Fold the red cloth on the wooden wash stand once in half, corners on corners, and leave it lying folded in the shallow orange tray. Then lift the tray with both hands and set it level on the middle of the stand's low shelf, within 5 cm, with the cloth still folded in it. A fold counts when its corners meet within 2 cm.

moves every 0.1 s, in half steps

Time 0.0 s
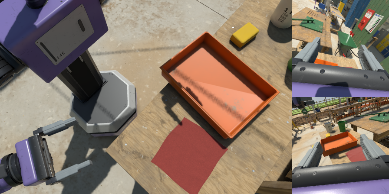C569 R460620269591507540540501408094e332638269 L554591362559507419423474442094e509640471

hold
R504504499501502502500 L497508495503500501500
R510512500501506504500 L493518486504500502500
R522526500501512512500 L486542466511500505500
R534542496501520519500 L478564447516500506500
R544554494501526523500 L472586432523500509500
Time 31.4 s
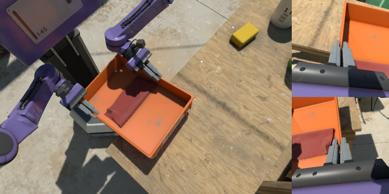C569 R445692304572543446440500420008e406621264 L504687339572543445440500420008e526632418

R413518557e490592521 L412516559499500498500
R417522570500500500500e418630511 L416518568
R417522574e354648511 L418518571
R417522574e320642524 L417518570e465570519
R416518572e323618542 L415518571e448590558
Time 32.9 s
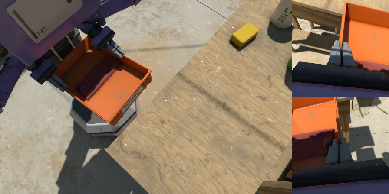C569 R409700335572543445439500421008e353662284 L468696370572543446440500420008e501662441

R484500480 L485498479
R472500463 L472498463
R472500463 L472498463
R484498477
R494498492 L494498492
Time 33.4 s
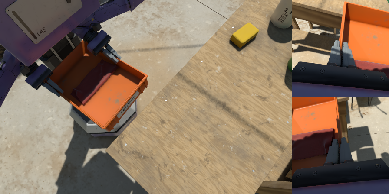C569 R405701329572543446440500420008e352657279 L464696365572543446440501420008e496667438

R500498500497500499500
R501498502
hold
hold
L498498501499500498500
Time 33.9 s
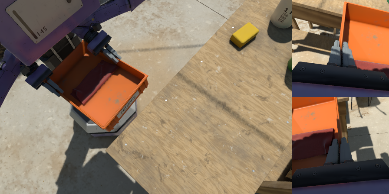C569 R405701329572543445439500420008e352657279 L464696365572543446440501420008e496667437

hold
R501500502 L499500503
R500506500499500498500e498508501 L500506500e498508501
R500516500e498518501 L500516500e500518500
R500524500e496528501 L499524498e498528501
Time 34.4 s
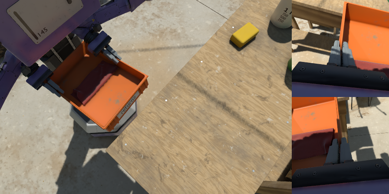C569 R405702329572543445440500420008e352658279 L464697365572543446440500420008e496668438

R498532501e496536501 L500532500e498536501
R498538501e497542499 L500538500e499544503
R498548501e500550500 L498548501e498550501
R500556500e501554502 L500556500e500552500
R500562500e504556502 L500562500e501552497
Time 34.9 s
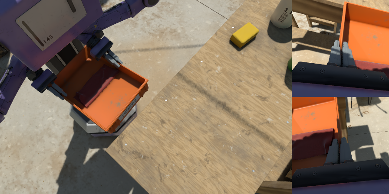C569 R405712329572543445439500420008e352667279 L464708365572543445440500420008e496677437

R500560500e503554501 L500560500e502552496
R500554500e501554502 L500554500e502552499
R500552500e498554501 L498552501e500552500
R500550500e498552501 L498552501e498552501
R500548500e498552501 L498548501e499552503
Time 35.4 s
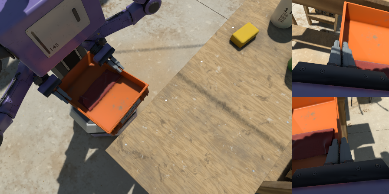C569 R405724329572543445440500420008e353679279 L464720365572543446440500420008e497688437

R500548500e498552501 L500548500e499552503
R500548500e496552501 L500546500e499552503
R500550500e497552502 L500550500e499552503
R498550501e497552502 L500550500e498552501
R498548501e498552501 L498550501e501552502
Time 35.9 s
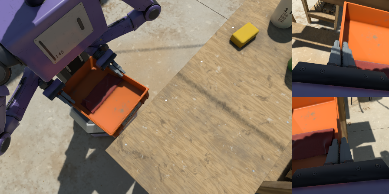C569 R405734329572543445440500420008e353689279 L464730365572543446440500420008e496699437

R498550501e498554501 L498552501e500552500
R500550500e498552501 L500550500e500552500
R500550500e498552501 L500550500499500498500e500552500
R500550500e498552501 L500548500e499552503
R500550500e498552501 L500548500e499552503
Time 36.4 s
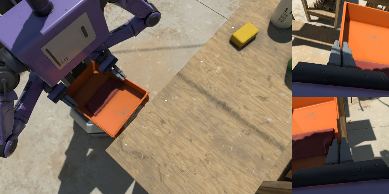C569 R405746329572543445440500420008e353701279 L464742365572543445440500420008e497710437

R500550500e498552501 L500550500e499552503
R500548500e498552501 L500550500e499552503
R500548500e497552499 L500550500e499552503
R499548503e496552501 L498548501e499552503
R499548503e497552502 L498548501e499552503
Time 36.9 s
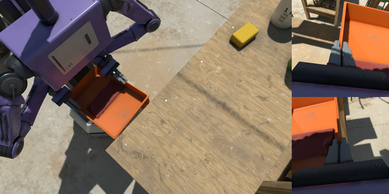C569 R405757329572543445439500420008e353711279 L464753365572543445440500420008e497721437

R500548500e498552501 L498548501e499552503
R500552500e500552500 L500550500e500552500
R500552500e500552500 L500550500e500552500
R500550500e498552501 L500550500e501552502
R500550500e498552501 L500550500e499552503
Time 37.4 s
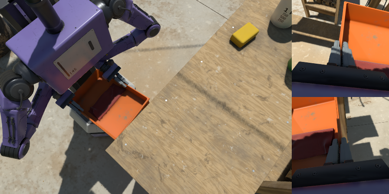C569 R405768329572542445440500420008e353722279 L464763365572543445440500420008e497731437

R500548500e497552499 L500548500e499552503
R500550500e497552499 L500550500e499552503
R500548500e498552501 L500550500e499552503
R500550500e498552501 L498550501e498552501
R500550500e498552501 L498550501e500552500
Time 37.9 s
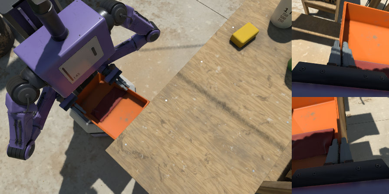C569 R405778329572543445440500420008e353733279 L464773365572543445440500420008e497742437

R498550501e498552501 L500548500e498552501
R500550500e498552501 L500548500e499552503
R500550500e498552501 L500550500e499552503
R500550500e498552501 L500550500e499552503
R500550500e498552501 L500550500e500552500
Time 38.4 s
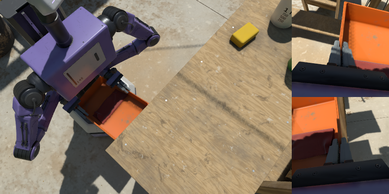C569 R405790329572542445440500420008e353744279 L464785365572543445440500420008e496753437

R498548501e497552502 L500548500e500552500
R498546501e496552501 L498546501e499552503
R498540501e493550500 L498540501e497552507
R500532500e492542498 L500532500e497546507
R500524500e494532499 L500524500e499534506
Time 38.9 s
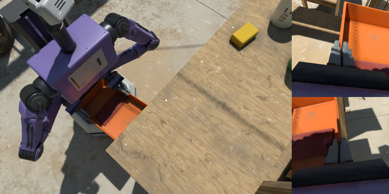C569 R405799329572543445439500420008e352755279 L464794365572543445440500420008e496764437

R500516500e497520499 L500516500e499520503
Re500510500
hold
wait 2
R510498500 L509500503
R524498500499498498500 L521500502499498498500
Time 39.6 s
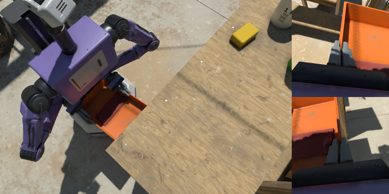C569 R405800329572543445440500420008e352757279 L464796365572543445440500420008e496767438

R545498498500496500500 L541498506500496500500
R565496496500494500500 L559498508500494500500
R587496496500494500500 L577498510500494500500
R601496496500492500500 L590500511500492500500
R609496496500492500500 L599500510500492500500
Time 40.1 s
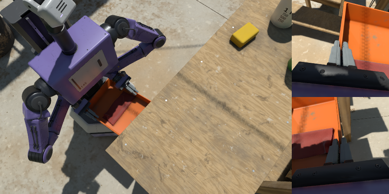C569 R417800329573544448442499418008e364759277 L475796366573544448442500418008e507758438

R613494495501492502500 L602500510501492502500
R613492495501494502500 L605498508501494502500e554412529
R616492495503496501500e591482491 L610498504501494502500e543412541
R618492494504498502500e584480495 L614498499501496502500e528412551
R619492493502498503500e578480500 L617498497502498503500e519416555
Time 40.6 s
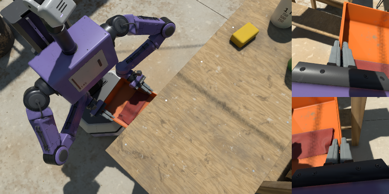C569 R443800328574547453446500416008e384756274 L499796368574547452446500416008e518739444

R621490492502500503500e572482502 L620498495502498503500e509422555
R621490492502500503500e563486507 L621498492502500503500e500432553
R621490492502500503500 L621498492501500502500
R619492493502500503500 L621498492502500503500
R618492491502500503500 L621496492
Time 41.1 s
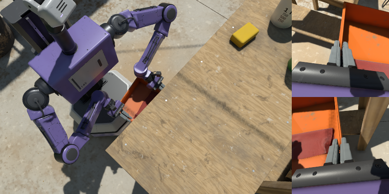C569 R468799326572552454447499415008e398752275 L525797367572552454446500416008e518725455

R618492491504500502500 L620496490504500502500
R617492490 L617496490
R614492489501500502500 L616496488503500501500
R613492488e543502531 L613496488
R610494487500500500500 L612496486500498500500
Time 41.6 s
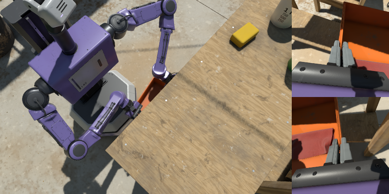C569 R493798324571555455447500415008e408751280 L550797365570555455446500416008e518719458

R608494484 L611494484
R606496485500500500500 L610496483500500500500
R606494485 L610494483
R606496485500500500500 L610496483
R606496485 L610494483e517510464
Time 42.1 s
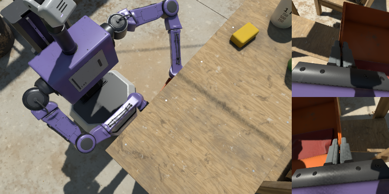C569 R517798321570556456447500415008e418751289 L573797362569556455446499416008e521718453

R607496482 L610496483502498499500e517510461
R607494482500500500500 L610496483
R605494483 L607496482
R597494486 L598494483
R584494488 L586494487501500497500
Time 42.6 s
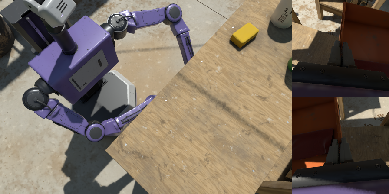C569 R540798317569557456446500416008e429748302 L596798358569557456447499415008e525720444

R562494491 L565494489
R543494495 L545494491
R522496497 L525494495
hold
hold
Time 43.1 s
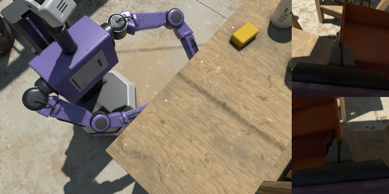C569 R549797316569557456446500416008e435745311 L605797357569557456446500416008e526720438

hold
hold
R498498501500498500500
hold
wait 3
R499502498e498510501 L498500501
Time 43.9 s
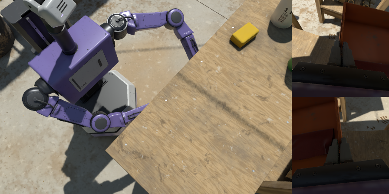C569 R549797316569557456447500415008e435745311 L605797357569557456446500416008e526720438

R499510498e498518501 L498508501e498514501
R497524499e498532501 L498522501e499528503
R497538499e500540500 L500536500e500540500
R498550501e501548504 L500548500e499550498
R500554500e502550506 L500554500e501554497
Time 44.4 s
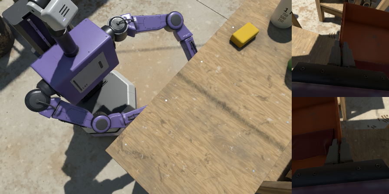C569 R549804316569557457447500415008e434751312 L605804357569557456446500416008e526726438

R500552500e502550503 L500550500e499554498
R498548501e502550499 L500546500e500552500
R498546501e502550499 L500544500e499552503
R498548501e500550500 L500546500e499552503
R499546498e500550500 L500546500e499552503
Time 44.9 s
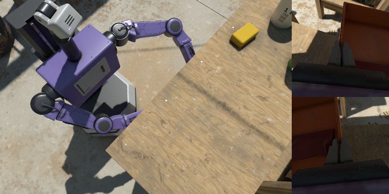C569 R549814316569557456447500415008e434762312 L605814357569557456446500416008e526737438

R497546499e499550498 L500544500e498550501
R497544499e501548497 L500542500e499548503
R498544501e501548497 L498542501e499548503
R498544501e501550497 L500542500e499550503
R500542500e501550497 L500542500e499550503
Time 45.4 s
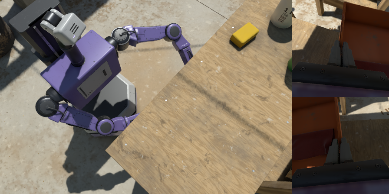C569 R549825316569557456447500415008e434772312 L605824357569557456446500416008e526747438

R500544500e501550497 L500544500e499552503
R500548500e502552499 L500546500e499552503
R498550501e499554498 L500548500e499554503
R498548501e499554498 L500546500e499552503
R498548501e499552498 L500546500e499552503
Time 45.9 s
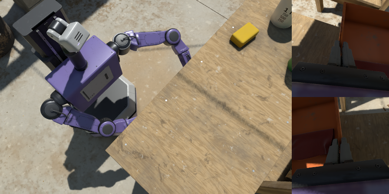C569 R549836316569557456447500415008e434783312 L605836357569557456446500416008e526758438

R498546501e501552497 L500546500e499552503
R500550500e500552500 L500548500e499554503
R499548498e501552497 L500546500e499554503
R500544500e499552496 L500542500e499550503
R497534499e499550491 L500534500e500546507
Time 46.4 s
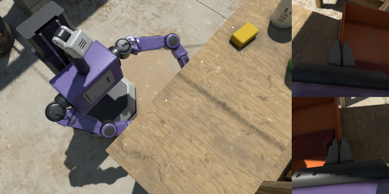C569 R549847316569557457447500415008e434794312 L605847357569557456447500416008e526769438

R498522501e500536493 L500522500e499534506
Re499520496 Le501520504
hold
hold
hold
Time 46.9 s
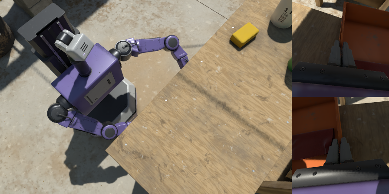C569 R549850316570557456447500415008e434799311 L605850357570557456447500415008e526773438

R500500500500500500540 L498498501500500500540
R498498501501500502540 L498496501501500502540
R495490503501500502540 L495488503501500502529
R487478506500500500516 L488478508500500500508
R476458514 L476458514
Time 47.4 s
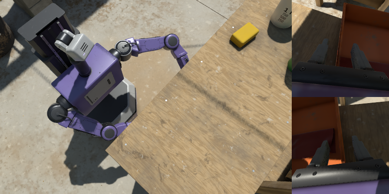C569 R548848317569557456447500415057e434799310 L604847358569557456447500415057e526772440

R464440522500500500506 L464440522500500500506
R453428530 L453426530
R442424535500500500509 L441424538500500500509
R429430544 L430430546
R419432551500500500510 L420434550500500500510
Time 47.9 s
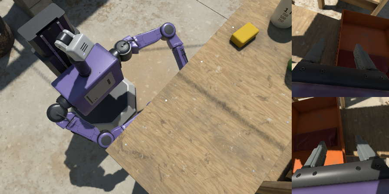C569 R536833324570557457447500415082e431796299 L593833365569557456447500415082e521765454

R412436556 L412438556
R409440558500502500509e497472468 L408438556500500500509
R410442557e503470476 L410442557
R415446553498502501503e507466483 L415446553500500500503
R430456543 L433458544
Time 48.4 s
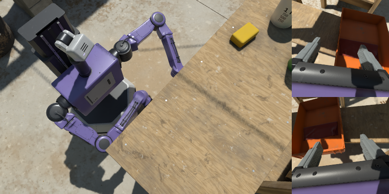C569 R518821336570557456447500415094e431790292 L574821376570557456447500415094e507764473

R448470531 L451468531
R471482518 L473482517
R488492508501500502500
hold
R500500500
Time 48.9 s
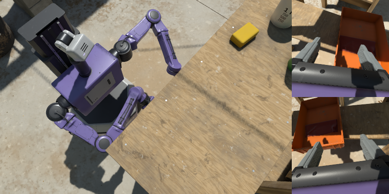C569 R513818339569558456447500415094e432786291 L569817379569557456447500415094e500765478

hold
hold
hold
hold
L500502500
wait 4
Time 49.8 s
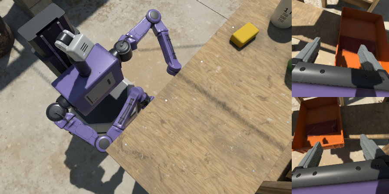C569 R513818339569558456447500415094e432786291 L569818379569557456447500415094e500765478

hold
hold
hold
hold
hold
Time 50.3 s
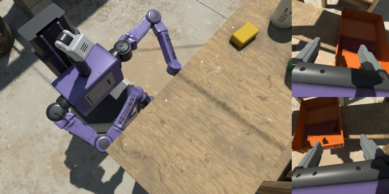C569 R513818339569558456447500415094e432786291 L569818379569557456447500415094e500765478

done
